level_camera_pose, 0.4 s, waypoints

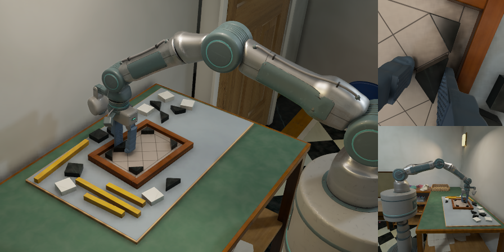R -164 935 1244, 0 100 1, -79 0 61, 34. Base. Camera 972, 4 56 83, 100 -6 0
R459734561500600501421500561034 B500500500

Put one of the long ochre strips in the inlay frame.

R459734561500600500420500561044
